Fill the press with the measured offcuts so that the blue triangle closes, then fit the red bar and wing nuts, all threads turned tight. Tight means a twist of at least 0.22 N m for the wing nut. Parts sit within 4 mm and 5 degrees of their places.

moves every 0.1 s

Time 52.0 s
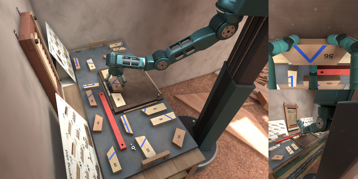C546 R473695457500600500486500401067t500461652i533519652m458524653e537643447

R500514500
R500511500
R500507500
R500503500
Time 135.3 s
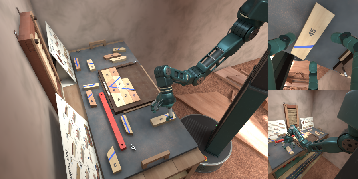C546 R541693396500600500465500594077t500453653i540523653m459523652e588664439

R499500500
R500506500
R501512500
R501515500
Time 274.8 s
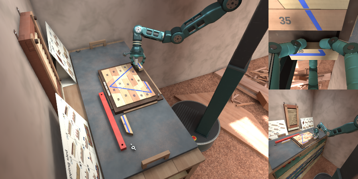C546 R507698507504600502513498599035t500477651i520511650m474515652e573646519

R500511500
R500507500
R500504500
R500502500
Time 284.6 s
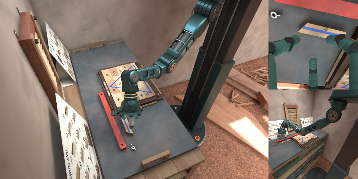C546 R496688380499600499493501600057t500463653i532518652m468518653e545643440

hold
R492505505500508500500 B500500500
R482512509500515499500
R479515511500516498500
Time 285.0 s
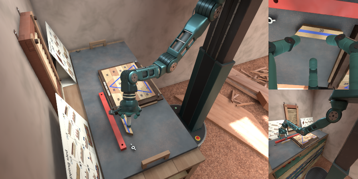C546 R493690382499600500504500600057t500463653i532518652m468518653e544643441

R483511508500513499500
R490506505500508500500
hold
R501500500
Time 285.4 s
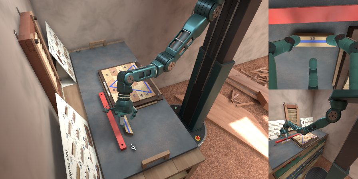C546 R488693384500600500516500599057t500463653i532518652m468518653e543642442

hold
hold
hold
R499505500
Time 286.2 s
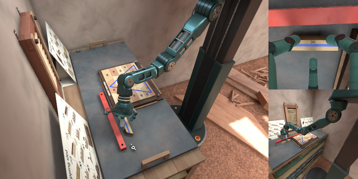C546 R488697384500600500516500599057t500463653i532518652m468518653e543642442

R500517500
R500514500
R500509500
R500504500
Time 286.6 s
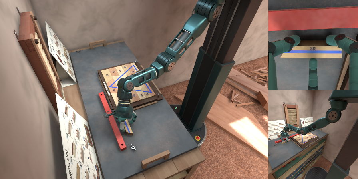C546 R488704384500600500516500599057t500463653i532518652m468518653e543642442

hold
hold
R500500500t500506500i495497500m505497500
Rt500512500i490494500m510494500
Rt500512500i490494500m511494500
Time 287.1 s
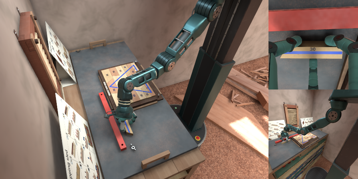C546 R488704384500600500516500599048t500468653i528516652m472516653e543642442

R500500500t500503499i498499499m502499499
Rt500503498i496498498m506496497
Rt500506497i492495496m512493494
Rt500508497i489494496m514492494
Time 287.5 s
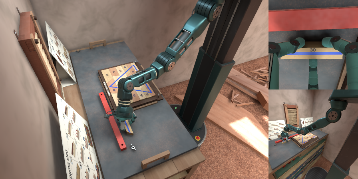C546 R488704384500600500516500599040t500473652i524514652m474515652e543642442

hold
Rt500508497i491495496
hold
hold
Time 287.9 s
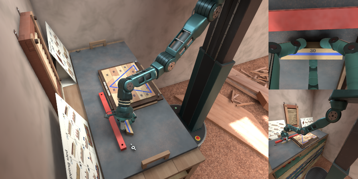C546 R488704384500600500516500599035t500476651i521512650m474515652e543642442

R500484501t500506498
R498468504
R488465520
R479472539
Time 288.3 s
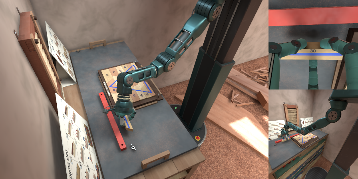C546 R486694387499600499516501599035t500477651i520512650m474515652e542643444

R475481554
R476489560501499499500
R480495563
R483496563
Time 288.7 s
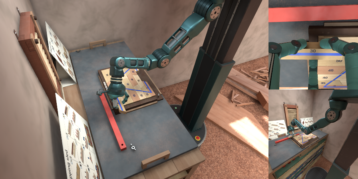C546 R477689408500600500515500599035t500477651i520512650m474515652e538646456

R487496565
R489496565
R490495566500499501500
R492493565500499502500
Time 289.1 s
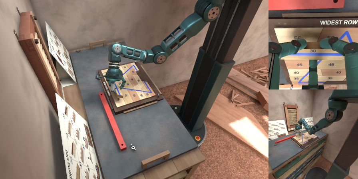C546 R472687439499600500515501599035t500477651i520512650m474515652e537649470

R494491564501500503500
R496491559501500504500
R497493547
R498495531501500502500
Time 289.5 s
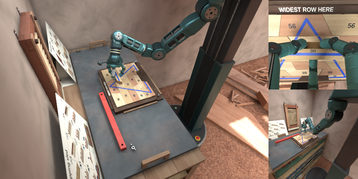C546 R471683464494600500514501599035t500477651i520512650m474515652e537651482

R499497516
hold
hold
hold
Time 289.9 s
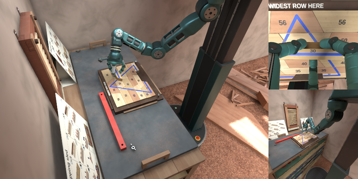C546 R470683468493600501514500599035t500477651i520512650m474515652e538651484

hold
B499500500
B492500500
B478500501
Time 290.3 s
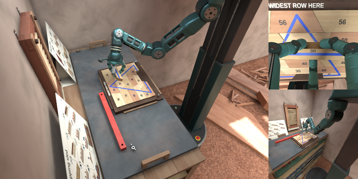C546 R471683468494600501514500599035t500477651i520512650m474515652e538651484

B462500501
R505496502 B450500501
R506495503499500501500 B443500501
B442500502
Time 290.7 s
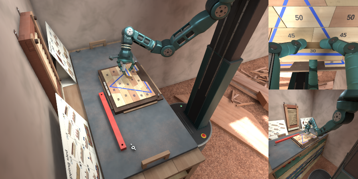C546 R489683475494600500514500599035t500477651i520512650m474515652e556651491

B446500502
B454500501
B467500501
B484500501
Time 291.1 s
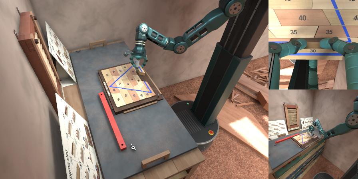C546 R508682482493600500514501599035t500477651i520512650m474515652e574651498

hold
R496503498
R496503498
hold
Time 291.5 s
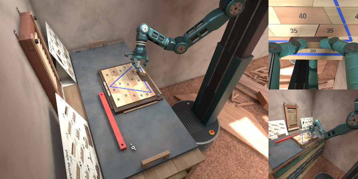C546 R507683481494600500513501599035t500477651i520512650m474515652e575651498

hold
hold
hold
hold
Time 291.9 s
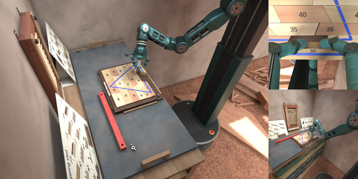C546 R508682482493600500513501599035t500477651i520512650m474515652e575651498

R505509500500500497500
R514517500500500495500
R519520501500500494500
R517519500500500495500
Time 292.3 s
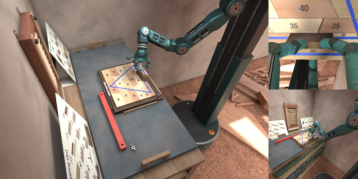C546 R512687481498600500513500599035t500477651i520512650m474515652e578653498

R510514500
R503510500500500499500
R500510500
R500513500
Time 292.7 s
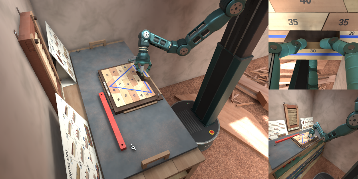C546 R515694481502600500514500599035t500477651i520512650m474515652e580655498

R500514500
R500513500
R501511500
R500507500
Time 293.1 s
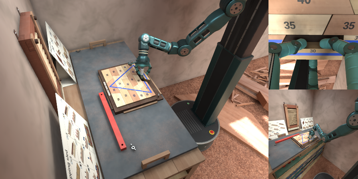C546 R516699481502600500513500599035t500477651i520512650m474515652e581656498

R500504500
R500502500t500505498m514492495
R500501500t500501499i497498499m510494496
Rt500495501i504502501m502499499
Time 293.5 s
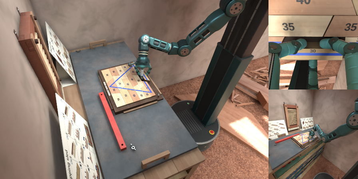C546 R515701481502600500513500599035t500476651i520512650m474515652e582656498

Rt500490502i509505502m497502500
Rt500490502i509505502m497502500
Rt500492501i508505502m497502500
Rt500497500i503502501
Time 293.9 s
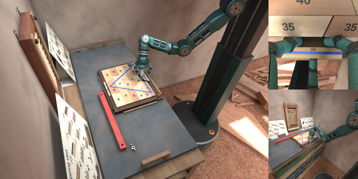C546 R515701481502600500513500599051t500466653i529517652m471517652e582656498

hold
R500499500t500501500
R500493500m501500500
R500487500
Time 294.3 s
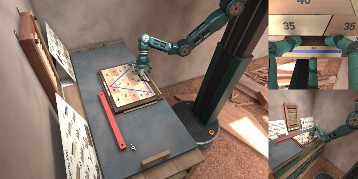C546 R515699481502600500513500599052t500466653i530517653m470517652e581656498

R500486500
R501489500
R506494502
R513498505
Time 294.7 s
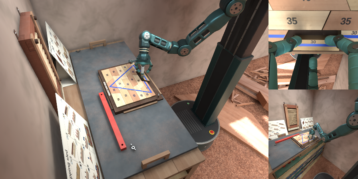C546 R517695482502600500514500599052t500466653i530517653m471517652e581656498

R520500509
R525500511500500501500
R525500511
R522501509
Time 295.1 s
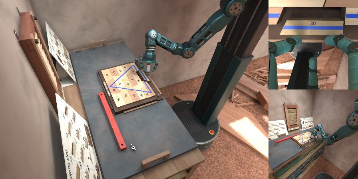C546 R526695486500600500514500599052t500466653i530517653m471517652e589662500

R515506506500500500500
R508511503
R503514501
R500513500
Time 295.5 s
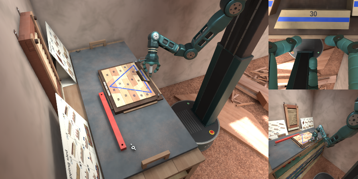C546 R530699487500600500514500599052t500466653i530517653m471517652e594664500

R495508498
R490503496
R487500494
R486500494
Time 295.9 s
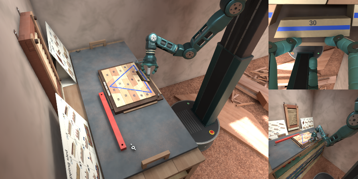C546 R527701486500600500514500599052t500466653i530517653m471517652e592663500

R486500494
R488500495
R492499496
R495499498
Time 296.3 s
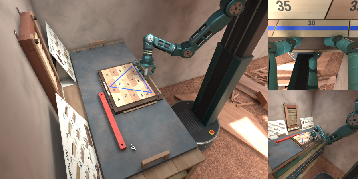C546 R522701484501600500514500599051t500466653i528516652m471517652e588661499

R496500498
hold
R497500498
Ri504502501
hold
R501499500
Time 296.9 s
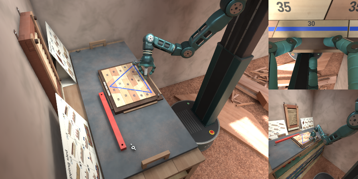C546 R522701484501600500514500599050t500466652i527516652m471517652e588661499

R505496502i505503501
R506489502
R504481503500501500500t500497500m498501500
R499475508500506499500m497502500
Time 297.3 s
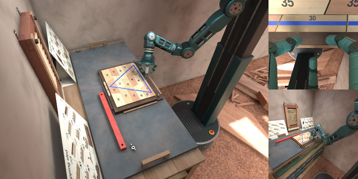C546 R523696485500600500514500599054t500465653i532518653m470517652e588661499

R492474517501514499500
R481483531502527498500i500500499
R472494545502538498500
R469499554502543499500
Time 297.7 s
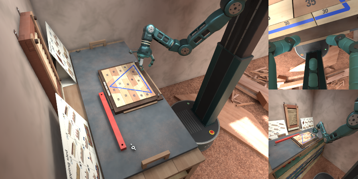C546 R517689497503600501548498588057t500463653i532518652m468519653e584658504

R469499559501545501500
R472499560501545503500
R473498561501544504500
R475498561500542506500
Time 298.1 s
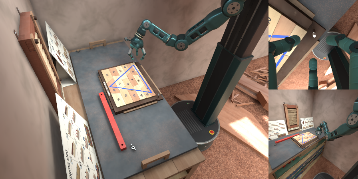C546 R505689522501600500591499541058t500463653i532518652m468519653e580654512

R476498561500539507500
R480498558501535508500
R483497553501531509500
R487497540501523508500
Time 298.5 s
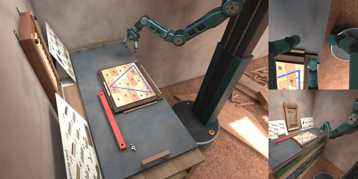C546 R497687547491600501599509490058t500463653i532518652m468519653e578650520

R492498526501515506500
R496499513501507503500
hold
hold
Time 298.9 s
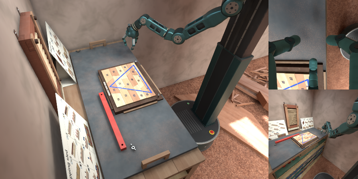C546 R494687554487599503596514477058t500463653i532518652m468519653e578649522

hold
B500500504
B501500515
B502500532
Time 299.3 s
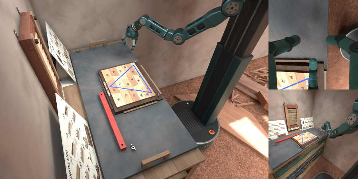C546 R493687550486599503597514480058t500463653i532518652m468519653e577649521

R499500498 B503500548
R499500497 B504500560
B504500568
R500500498 B504500572
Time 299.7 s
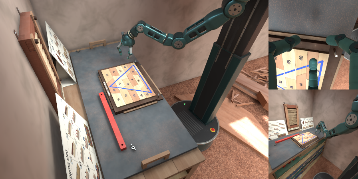C546 R486687520486599501599514497058t500463653i532518652m468519653e574649508

B504500572
B504500567
B504500558
R500500501 B503500545
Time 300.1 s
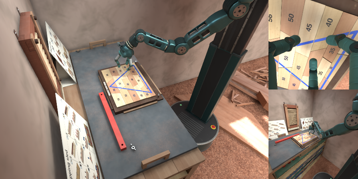C546 R485687487486599498598514516058t500463653i532518652m468519653e574649491

B502500530
R500499502 B501500514
B505500510
R500499503 B513500520
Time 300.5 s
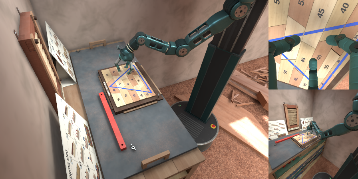C546 R485687480486599498597514520058t500463653i532518652m468519653e574649486

R499501499 B523501538
R498502495 B532502554
B539502564
B543503569
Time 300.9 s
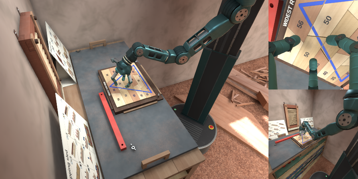C546 R482687442487599495592514536058t500463653i532518652m468519653e569649467

R501500498 B544503572
B543503571
B538502563
B532502553
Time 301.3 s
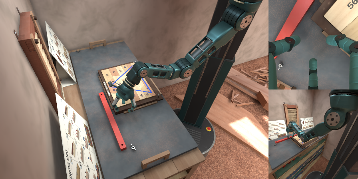C546 R486687401488599493585514552058t500463653i532518652m468519653e568649437

R500499502 B524501540
B515501523
R500498504 B507501504
R500498505 B511500485
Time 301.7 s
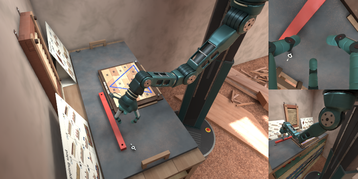C546 R489687383488599493580514558058t500463653i532518652m468519653e568649425

B523500465
R498501500500501500500 B535499450
R496504495 B540498442
B539498443
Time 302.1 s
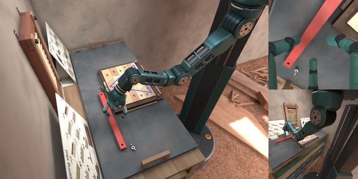C546 R473687391487599494588514545058t500463653i532518652m468519653e559649422

B531499456
B517500476
R504497505
R505497502
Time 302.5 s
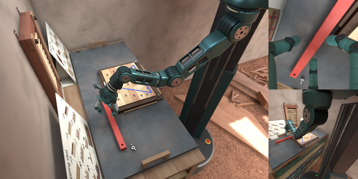C546 R465687396487599495591514539058t500463653i532518652m468519653e551649420

hold
R500500498
hold
hold
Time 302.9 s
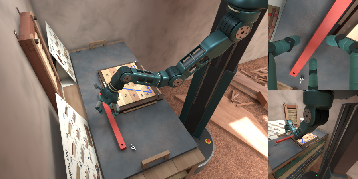C546 R466687395487599495591514540058t500463653i532518652m468519653e552649420

hold
hold
hold
hold
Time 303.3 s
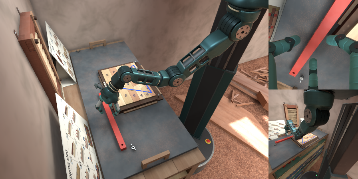C546 R466687395487599495591514540058t500463653i532518652m468519653e552649420

R502507501500500499500
R504513503501501498500
R506516505501501498500
R506515505501501498500
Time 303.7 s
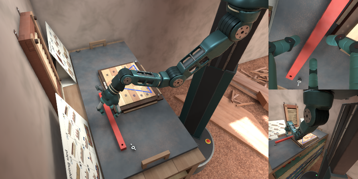C546 R468692397489599496591512539058t500463653i532518652m468519653e553650421

R504512503
R501509501
R500510500
R500513500
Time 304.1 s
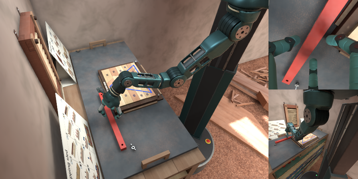C546 R469697397490599497592510538058t500463653i532518652m468519653e554651421

R500513500
R501511500
R500507500
R500505500
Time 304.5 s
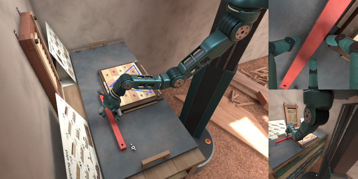C546 R469700397490599496592511538058t500463653i532518652m468519653e555652421

R499502499
R498500499
R495499498
R494500497
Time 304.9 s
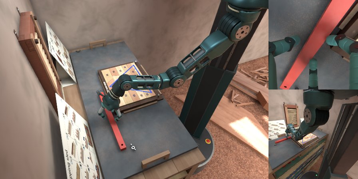C546 R467701397490599497592510538058t500463653i532518652m467519653e554651421

R492500496
R492500496m501500500
R493500497i500500501
R495500498
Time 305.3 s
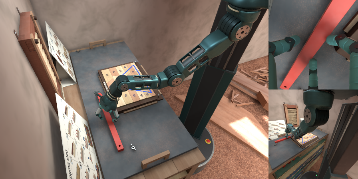C546 R464701395490599497592510538058t500463653i532519652m467519652e551648420

R499499499
R503498501m501499500
hold
hold
